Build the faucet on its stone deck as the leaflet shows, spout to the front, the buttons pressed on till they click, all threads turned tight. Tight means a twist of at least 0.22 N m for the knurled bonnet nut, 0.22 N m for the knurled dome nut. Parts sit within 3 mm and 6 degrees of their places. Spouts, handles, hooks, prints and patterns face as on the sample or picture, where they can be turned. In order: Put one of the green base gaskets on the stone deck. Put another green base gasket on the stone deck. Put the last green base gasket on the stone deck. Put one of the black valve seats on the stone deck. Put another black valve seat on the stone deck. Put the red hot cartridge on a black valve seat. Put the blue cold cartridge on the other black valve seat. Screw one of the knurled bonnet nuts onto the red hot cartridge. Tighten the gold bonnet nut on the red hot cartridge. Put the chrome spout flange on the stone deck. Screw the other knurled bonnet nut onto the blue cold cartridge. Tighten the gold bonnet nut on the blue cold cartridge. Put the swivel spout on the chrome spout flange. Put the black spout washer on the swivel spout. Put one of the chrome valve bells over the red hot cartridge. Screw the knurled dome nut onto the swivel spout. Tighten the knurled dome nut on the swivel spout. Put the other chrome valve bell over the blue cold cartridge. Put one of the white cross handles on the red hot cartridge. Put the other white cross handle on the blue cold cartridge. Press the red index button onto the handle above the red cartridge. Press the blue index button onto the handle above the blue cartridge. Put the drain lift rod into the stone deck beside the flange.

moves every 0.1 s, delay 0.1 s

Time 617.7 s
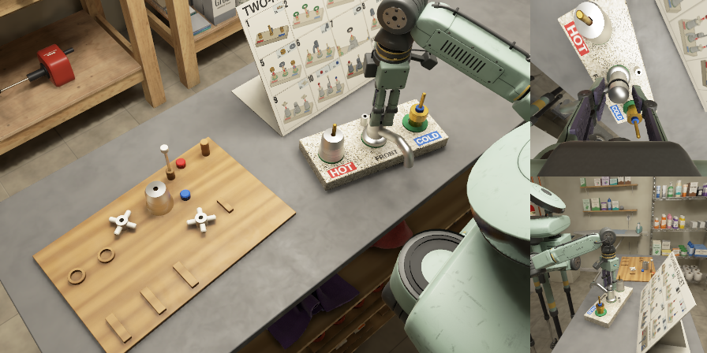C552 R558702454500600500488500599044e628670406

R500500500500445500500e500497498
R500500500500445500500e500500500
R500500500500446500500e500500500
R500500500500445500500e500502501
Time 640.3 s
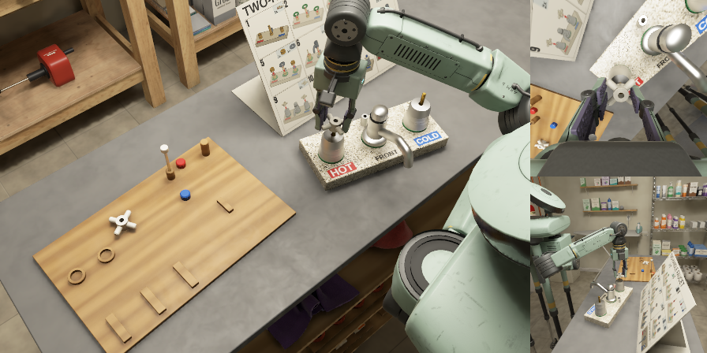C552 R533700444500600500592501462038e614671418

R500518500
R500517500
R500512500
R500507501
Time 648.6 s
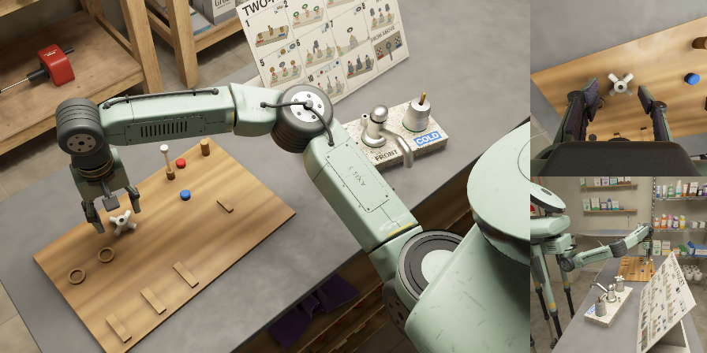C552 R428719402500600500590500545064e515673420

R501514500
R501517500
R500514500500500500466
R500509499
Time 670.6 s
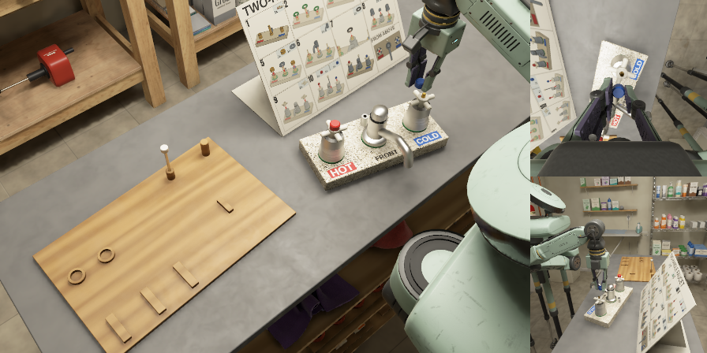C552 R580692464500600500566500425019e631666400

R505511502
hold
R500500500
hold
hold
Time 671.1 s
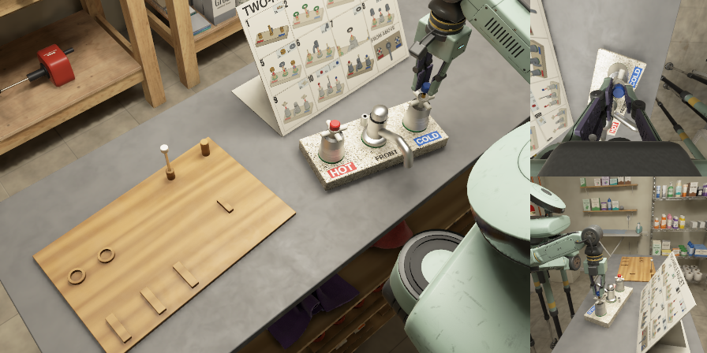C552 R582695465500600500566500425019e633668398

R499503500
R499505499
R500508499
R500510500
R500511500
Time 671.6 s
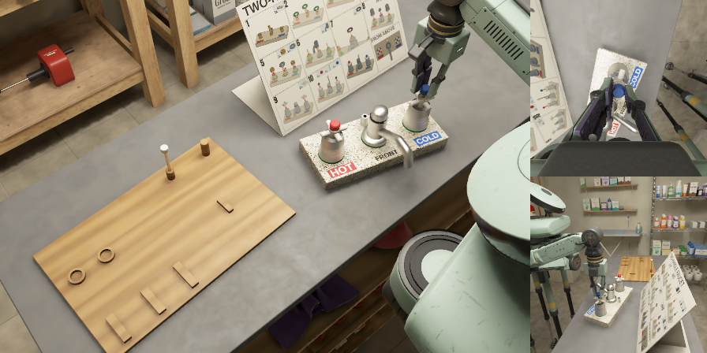C552 R582697465500600500566500425019e633669398

R500511500
R500511500
R500513500
R500514500
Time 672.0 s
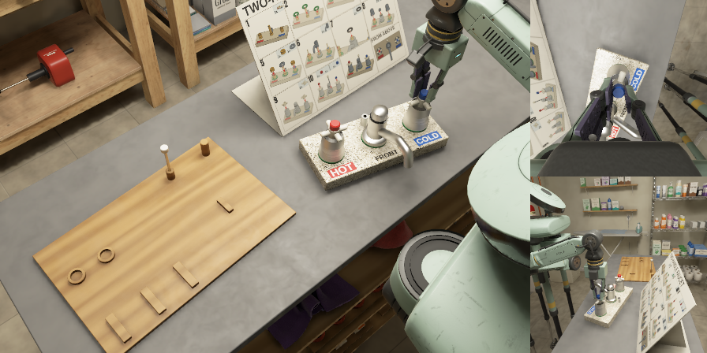C552 R582700465500600501566501425019e634671398

R500513500
R500507500
R500501500e499497499
R500500500
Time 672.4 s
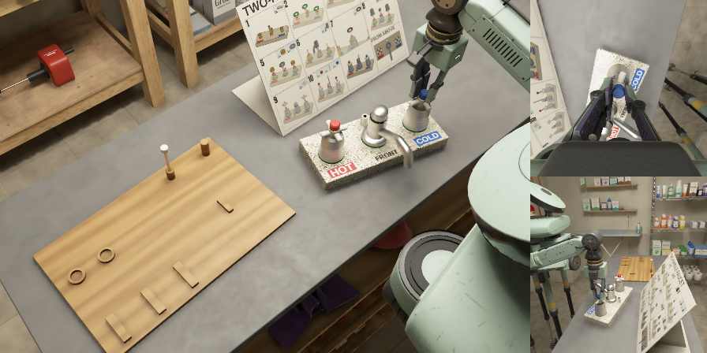C552 R582700465500600501566501425019e634671398

hold
hold
R500499500
R500498500
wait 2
R500498500500500500513
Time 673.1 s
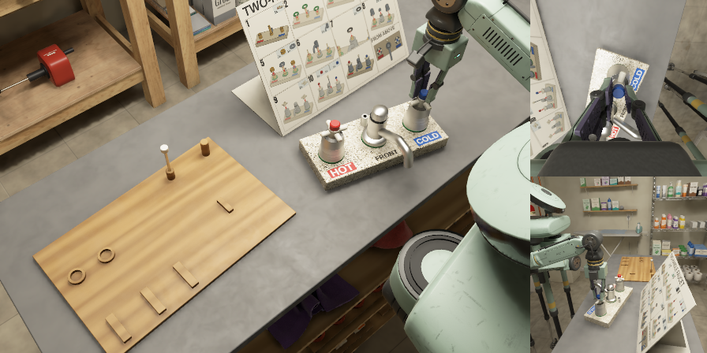C552 R582700465500600500566500425019e634671398

hold
hold
hold
hold
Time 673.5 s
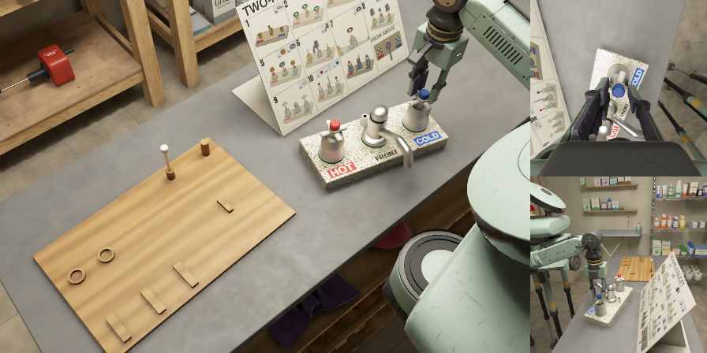C552 R582700465500600500566500425032e634670398

R500500500
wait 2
R498491500
R493482498500499500500
R480476495500497500500
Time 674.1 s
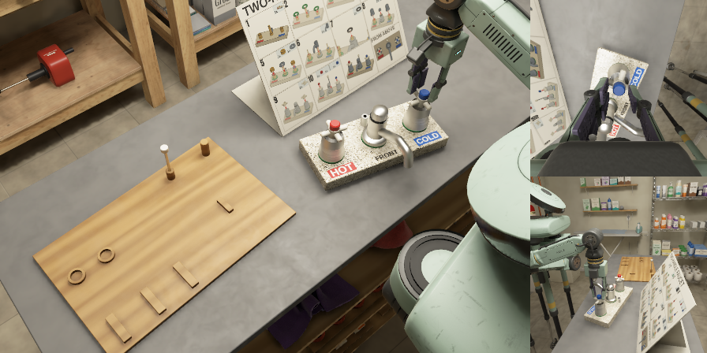C552 R581696464500600500566500425032e633669399

R466477492500495500500
R456483490500493500500
R451488488500492500503e478498524
R450493487500493500500e476500525
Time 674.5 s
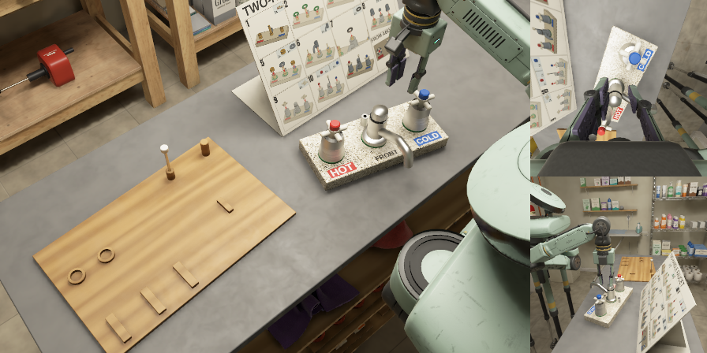C552 R563688460500600500573500432032e625665406

R449496488499493500500e474501525
R449498487499493500500e472499524
R449499487500493500500e471499523
R448501487500493501500e469501523
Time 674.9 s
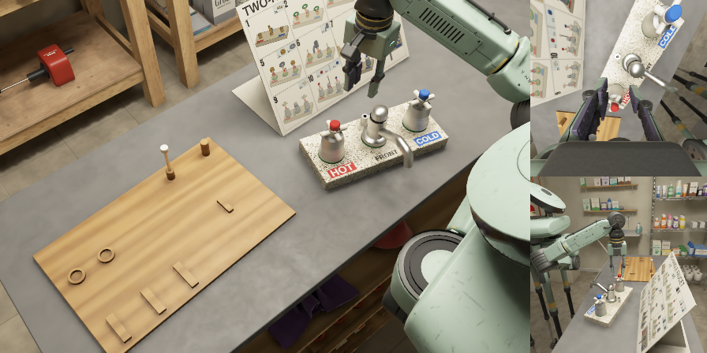C552 R545687455501600500579499439035e616665414

R448502488500493501500
R449503488500493500500e467491514
R448503487500492500500e465487511
R449503487500492501500e464491511
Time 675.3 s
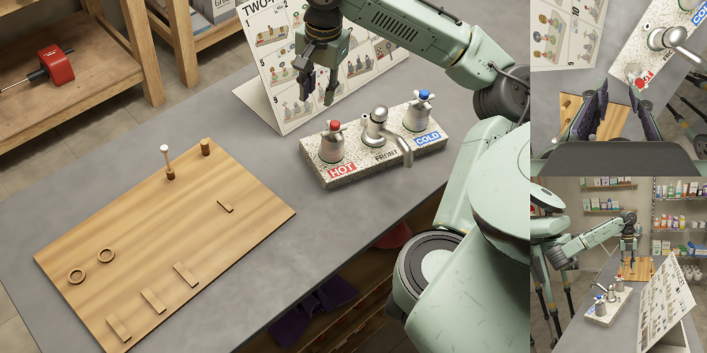C552 R522688450501600500585499447035e602663422

R449504488500493501500e462495512
R449505488500493501500e460502514
R449506488500493501500e457505514
R448507488500493501500
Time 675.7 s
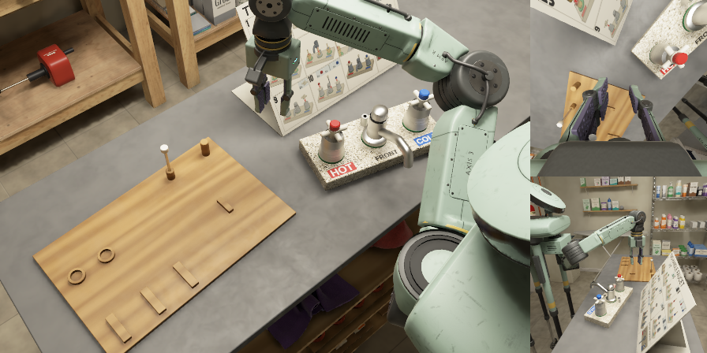C552 R501689445500600500590499457035e585660427

R450507488501493500500
R449507487501492500500
R449508488500492501500
R449509488500493501500e455502498
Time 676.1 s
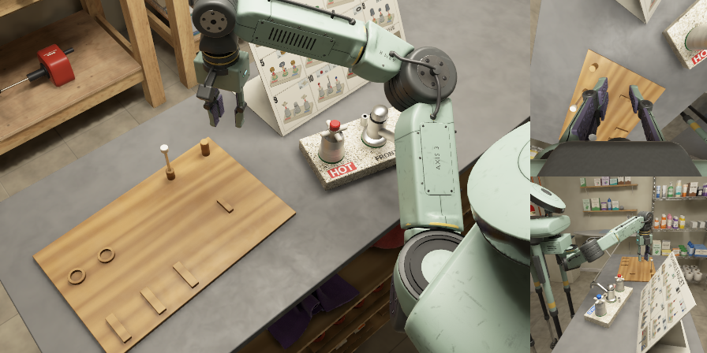C552 R479693440501600500595499467035e565662431

R451509488501493501500e456501495
R453508488501493501500e457503493
R455510489500494501500e458506493
R465510493500496501500e468506494
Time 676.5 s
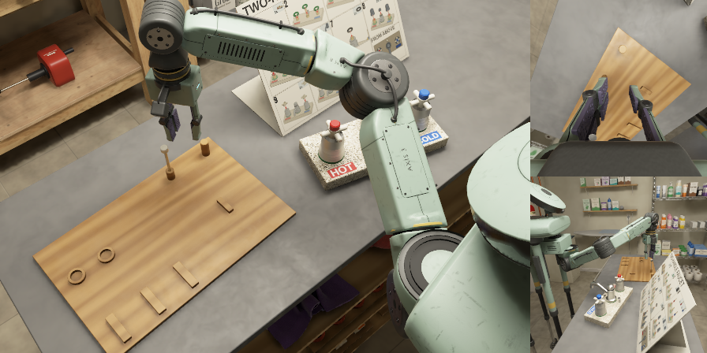C552 R458696434501600500597499477035e546663429

R477508495500497501500e480505496
R489504498e491502498
hold
hold
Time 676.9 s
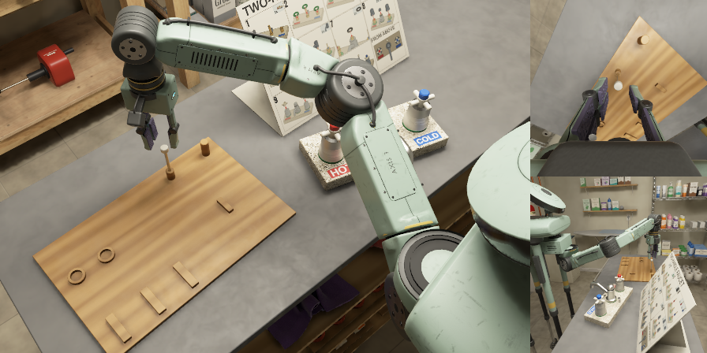C552 R449699432500600500598500481035e535665427

hold
hold
R500506500
R500512500
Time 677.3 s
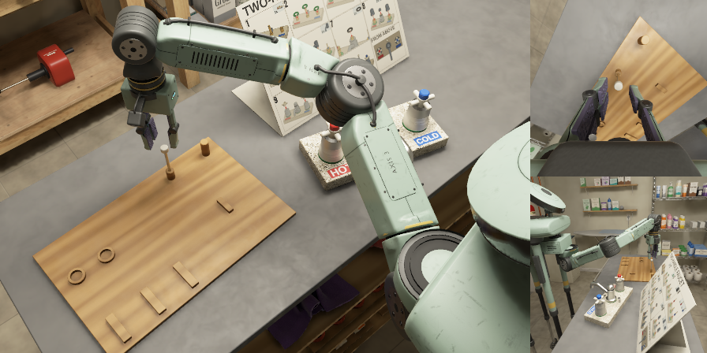C552 R449699432500600500598500481035e535665427

R500514500
R500512500500500500474
R501508500
R501504500
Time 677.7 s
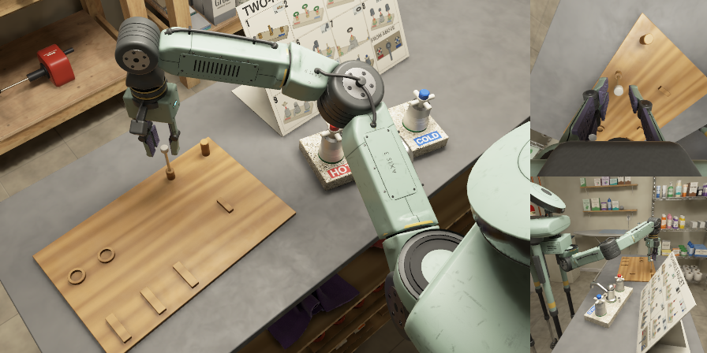C552 R449705432500600500598500481031e536667428

hold
hold
hold
R500491500
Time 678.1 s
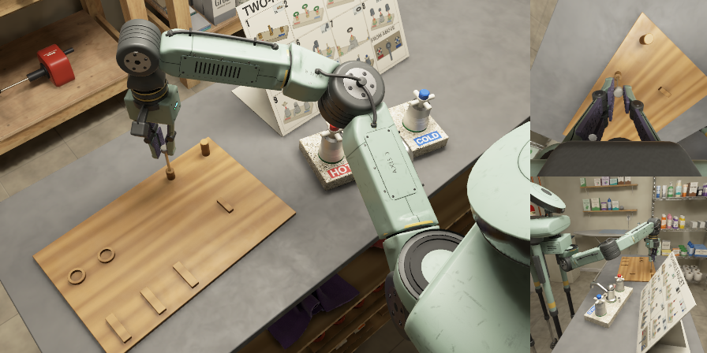C552 R449705432500600500598500481014e537668429

R500481500
R500473500500500500492
R502470501e497484491
R515471505
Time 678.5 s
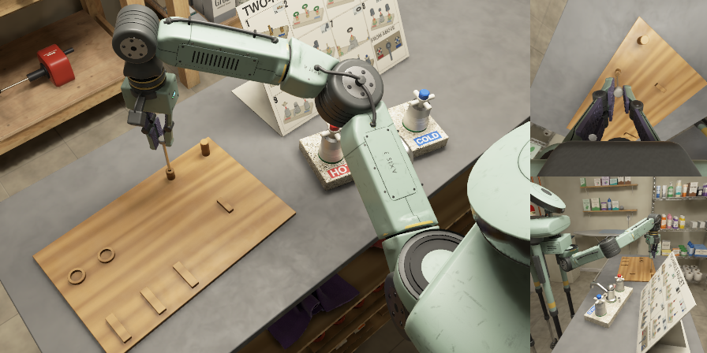C552 R450697433500600500598500481014e535665427

R531474509
R544481514
R550488516e546495508
R553493517e549496506
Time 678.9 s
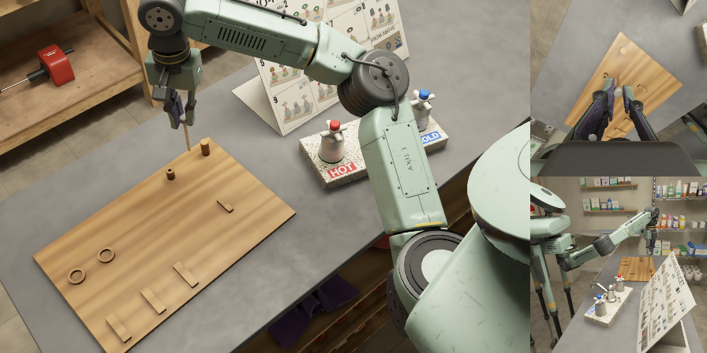C552 R464687437499600500598501481013e545660427

R554495516
R555497517
R556499517
R556501517e548506499
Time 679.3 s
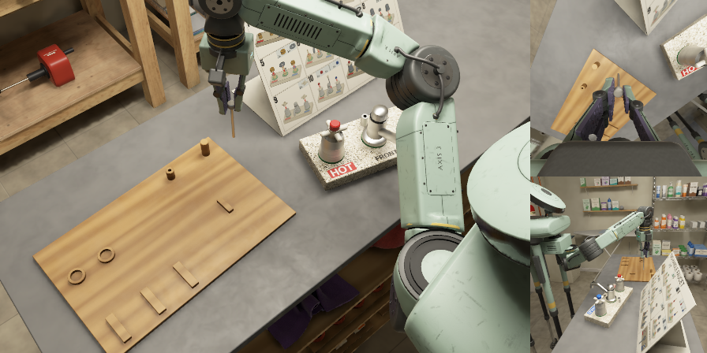C552 R487685444499600500598501481013e566660430

R554501517e545506496
R554502517e544507494
R555502517
R554503517e542503487
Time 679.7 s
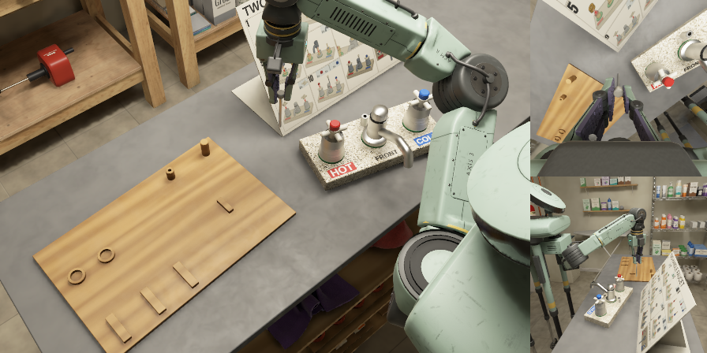C552 R513686452499600500598501481013e591664428

R554503517e542497481
R554504517e539501481
R554505517e537503481
R552506517e533503481
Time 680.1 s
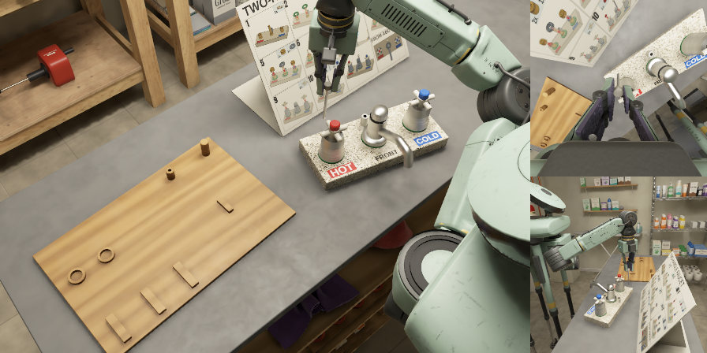C552 R533687458499600500598501481013e604664422

R549506515e529500480
R538507512e522503485
R526507508e514504491
R513505504
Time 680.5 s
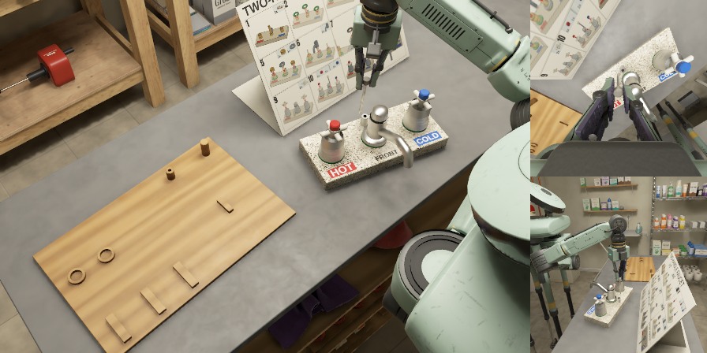C552 R552690464500600500598500481013e616665414

hold
hold
hold
R499502501500500499500
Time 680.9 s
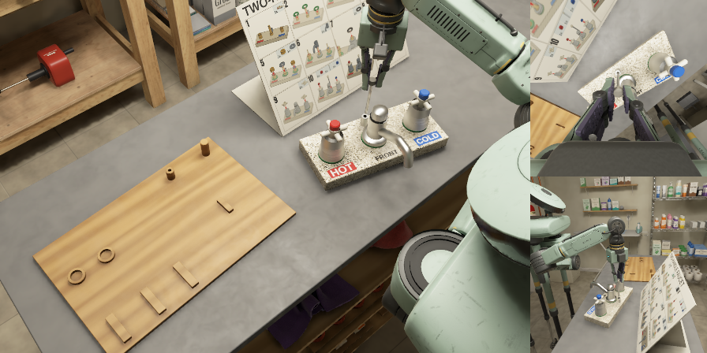C552 R554691464500600500598500481013e618666413

R498505501499500499500
R498507501
R499508501
R500510500
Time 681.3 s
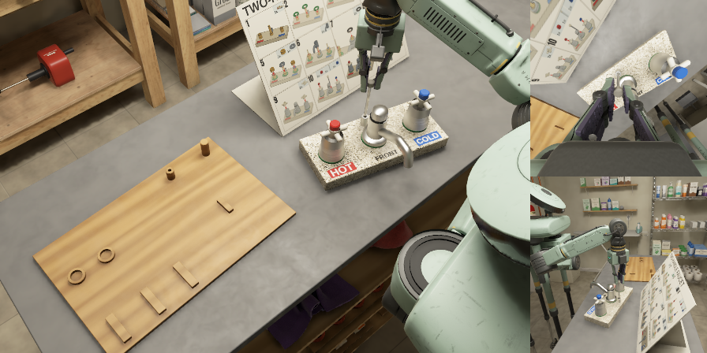C552 R553693465501600499598499481013e618667414

R500512500
R500514500e504502498
R500513500e504498496
R500508499e503499497
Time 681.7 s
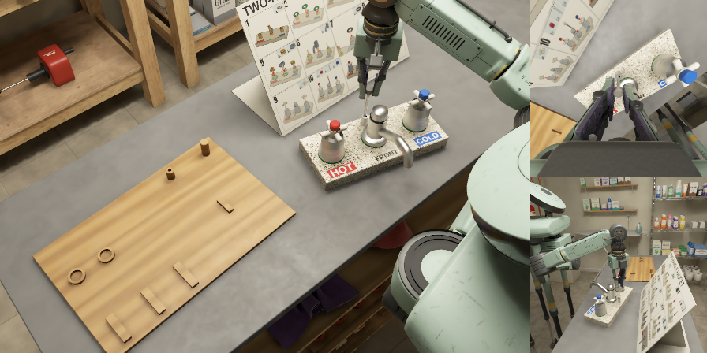C552 R553698465501600499598499481013e619669414

Re501500499
R500501500
hold
R500501500500500500517
hold
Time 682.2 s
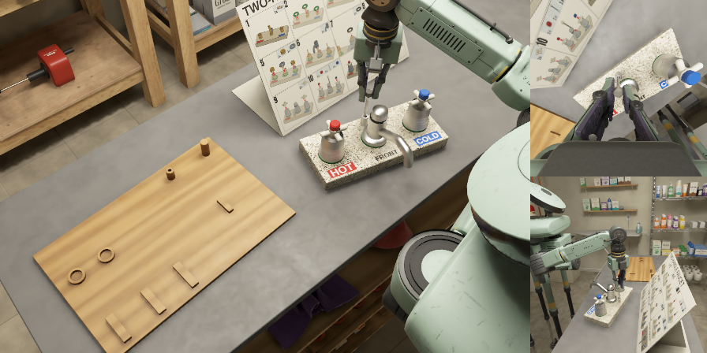C552 R553699465501600499598499481013e620668413

hold
hold
hold
hold
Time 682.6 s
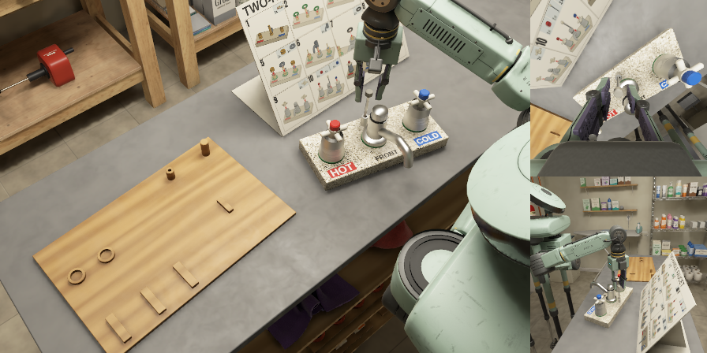C552 R553700465501600499598499481031e620668413

hold
hold
R500492500
R499483499500499500500
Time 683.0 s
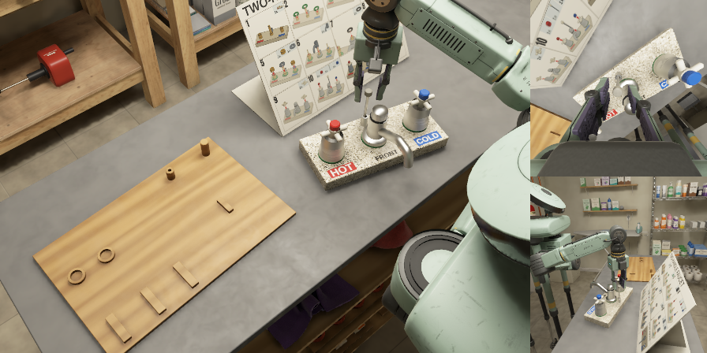C552 R553699465501600499598499481031e620668413

R494475492500495500500
R489473485500491500500
R485477478500487500500e493495503
R483483474500484500540
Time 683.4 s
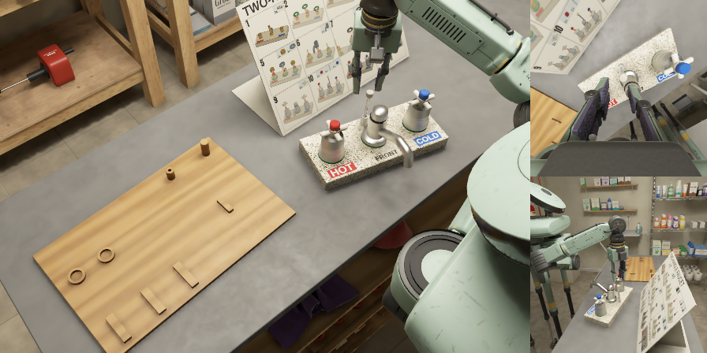C552 R550689460501600499599499490031e617665413

R481488473500484501540
R482492474500485501540
R486496479500490500540
R489499484500494500536
